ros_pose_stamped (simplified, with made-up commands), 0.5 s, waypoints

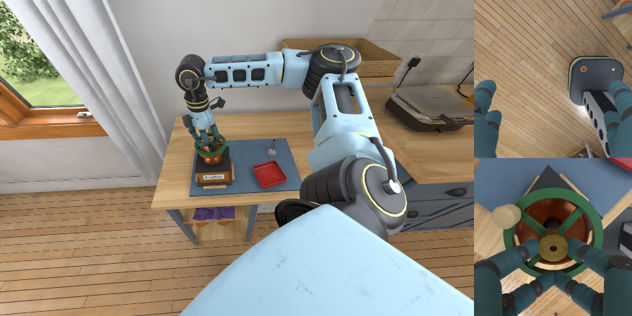R 463 -269 986, 0 1 -100, -100 3 0, 22, tips 19 -19 130, 19 20 131, -19 6 126, -19 -4 126. L 328 373 1045, 0 0 -100, 0 -100 0, 112, tips 19 66 131, 19 -66 131, -19 -66 131, -19 66 131. Base. Head -46 50. Camera 107 -55 1376, 45 -46 -76, -72 -70 0
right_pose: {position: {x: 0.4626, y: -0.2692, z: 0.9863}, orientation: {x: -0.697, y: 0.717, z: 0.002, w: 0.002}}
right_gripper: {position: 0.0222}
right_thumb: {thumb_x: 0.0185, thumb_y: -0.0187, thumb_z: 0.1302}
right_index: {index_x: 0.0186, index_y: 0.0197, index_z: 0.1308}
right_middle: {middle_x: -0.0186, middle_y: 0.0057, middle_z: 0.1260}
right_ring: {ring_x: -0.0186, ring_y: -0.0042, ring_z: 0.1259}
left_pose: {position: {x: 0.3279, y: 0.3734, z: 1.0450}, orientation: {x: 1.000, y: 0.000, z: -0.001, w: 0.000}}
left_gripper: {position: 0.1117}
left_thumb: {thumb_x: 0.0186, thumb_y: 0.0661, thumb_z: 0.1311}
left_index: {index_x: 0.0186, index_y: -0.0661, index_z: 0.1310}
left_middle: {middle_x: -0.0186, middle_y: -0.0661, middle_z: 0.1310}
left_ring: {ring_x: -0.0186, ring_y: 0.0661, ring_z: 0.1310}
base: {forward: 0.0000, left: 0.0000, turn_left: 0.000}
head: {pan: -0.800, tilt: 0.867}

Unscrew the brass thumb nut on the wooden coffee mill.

right_pose: {position: {x: 0.4517, y: -0.2719, z: 0.9868}, orientation: {x: -0.876, y: 0.483, z: 0.004, w: 0.000}}
right_gripper: {position: 0.0071}
right_thumb: {thumb_x: 0.0184, thumb_y: 0.0062, thumb_z: 0.1192}
right_index: {index_x: 0.0186, index_y: -0.0175, index_z: 0.1098}
right_middle: {middle_x: -0.0186, middle_y: -0.0162, middle_z: 0.1121}
right_ring: {ring_x: -0.0186, ring_y: 0.0168, ring_z: 0.1130}
left_pose: {position: {x: 0.3276, y: 0.3734, z: 1.0451}, orientation: {x: 1.000, y: 0.000, z: 0.000, w: 0.000}}
base: {forward: -0.0001, left: 0.0000, turn_left: 0.000}
